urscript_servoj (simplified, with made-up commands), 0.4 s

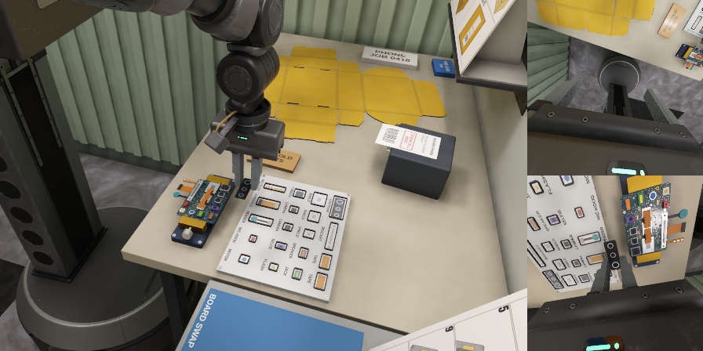R joints 101 21 -123 102 -60 4 84, 510 -184 55, 0 0 -100, -100 8 0, 18. L joints 127 23 -93 133 -74 33 -156, 362 136 309, 0 0 -100, 0 -100 0, 110. Torso joints 717. Base. Camera 637 -710 530, -14 75 -65, 98 21 4
right: servoj([1.7668, 0.3660, -2.1521, 1.7857, -1.0386, 0.0754, 1.4707])
right: rq_move(212)
left: servoj([2.2202, 0.4084, -1.6171, 2.3235, -1.2922, 0.5751, -2.7276])
left: rq_move(0)
set_torso([0.717])
set_base([0.000, 0.000, 0.0000])

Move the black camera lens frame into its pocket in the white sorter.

right: servoj([1.7211, 0.2061, -2.2018, 1.3365, -1.0132, 0.2716, 1.2466])
right: rq_move(227)
left: servoj([2.2213, 0.4084, -1.6167, 2.3220, -1.2926, 0.5771, -2.7290])
set_base([0.000, 0.000, 0.0005])
